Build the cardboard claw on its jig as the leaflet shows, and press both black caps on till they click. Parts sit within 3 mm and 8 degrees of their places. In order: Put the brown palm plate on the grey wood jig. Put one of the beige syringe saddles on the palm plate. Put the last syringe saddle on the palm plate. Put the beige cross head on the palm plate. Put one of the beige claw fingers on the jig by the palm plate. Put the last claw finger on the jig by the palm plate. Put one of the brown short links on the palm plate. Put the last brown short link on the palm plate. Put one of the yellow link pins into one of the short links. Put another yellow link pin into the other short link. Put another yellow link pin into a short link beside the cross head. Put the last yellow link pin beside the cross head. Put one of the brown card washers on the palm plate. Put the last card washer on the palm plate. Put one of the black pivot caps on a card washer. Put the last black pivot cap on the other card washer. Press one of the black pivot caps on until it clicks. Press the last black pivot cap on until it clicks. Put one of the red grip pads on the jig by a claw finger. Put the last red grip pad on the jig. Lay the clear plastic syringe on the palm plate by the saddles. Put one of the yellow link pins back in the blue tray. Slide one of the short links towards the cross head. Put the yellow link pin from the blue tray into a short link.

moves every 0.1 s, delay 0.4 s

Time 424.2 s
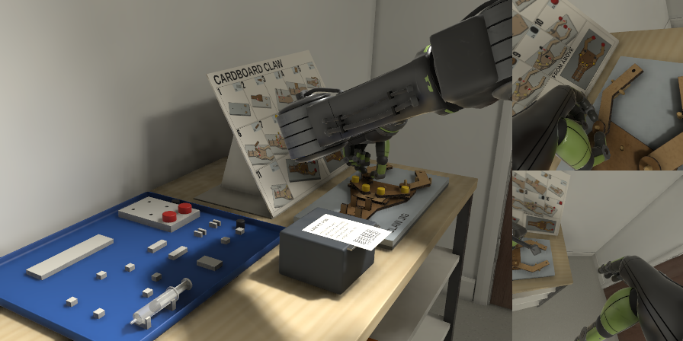C519 R635521512500600500471500596096t515488623i521606624m504606625r487607622l472604602e715492501 L559601534496600496547498412008t517470607i518438608m506456567r490459560l479460554e522554455

hold
Li500502500
Lt501500500i500501500
Lt500502500i500498500
Lt499505501i499495500
Lt499507501i499491500m500500502r500500502l500500501
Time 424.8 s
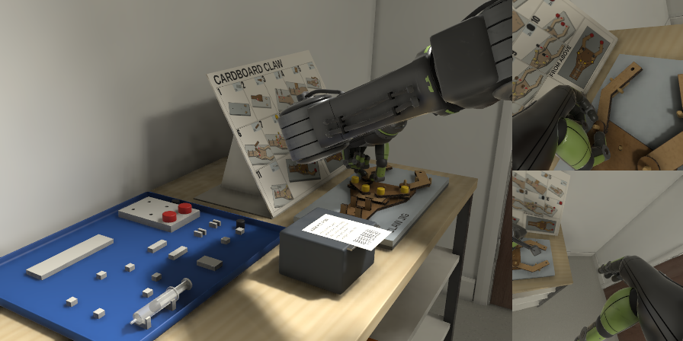C519 R635521512500600500471500596096t515488623i521606624m504606625r487607622l472604602e715492501 L559602534496600495547498412008t517470607i518438608m506456567r490459560l479460554e523554455

L500499499t499504500i499493500m500500504l500500502
Lt500502499i500497500m500500505l500500503
Lm500500504r500500502
L500498499r500500502
L500496499r500500502l500500501
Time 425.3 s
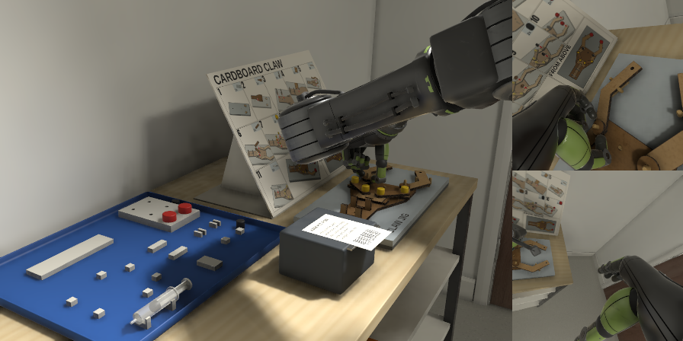C519 R635521512500600500471500596096t515488623i521606624m504606625r487607622l472604602e715492501 L559603534496600495547497412017t517476607i517431608m506456569r490459561l479460555e523554455

L500492499m500500501r500500502
L500488499l500501501
L500484499r500501501
L500480500r500501501
L500478500l500500501
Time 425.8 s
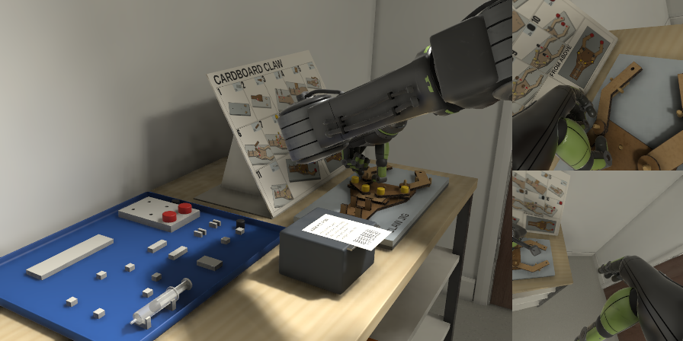C519 R635521512500600500471500596096t515488623i521606624m504606625r487607622l472604602e715492501 L559602534496600495547497412019t517477606i517430608m506456573r490459564l479460558e523554455

L499477499
L499482499
L500491499
hold
hold
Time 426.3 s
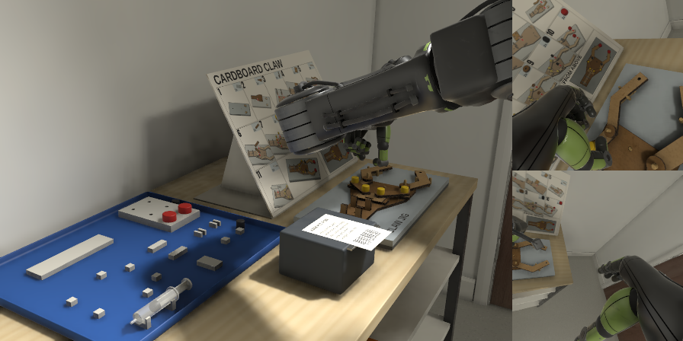C519 R635521512500600500471500596096t515488623i521606624m504606625r487607622l472604602e715492501 L559592534496600495547497412019t517477606i517430608m506456574r490460566l478461559e522551456

hold
Lt500500501i499499502
Lt501505508i498492510
Lt502518516i497479516
Lt499529515i499472513
Lt500528508i501478506
Lt498518501
